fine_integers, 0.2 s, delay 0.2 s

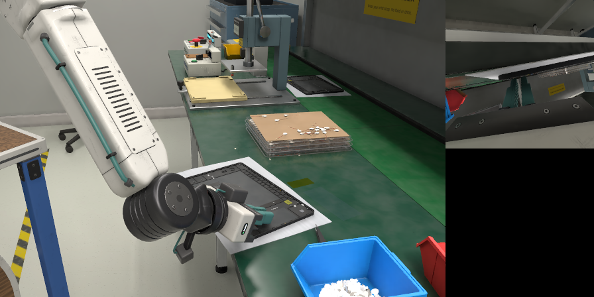R 412 -774 22, 86 -25 -44, 28 96 0, 8. Camera -113 -1045 418, 75 51 -41, 56 -83 0
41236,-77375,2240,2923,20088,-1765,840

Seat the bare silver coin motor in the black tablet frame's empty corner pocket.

43472,-74743,5373,3696,20012,-2282,617
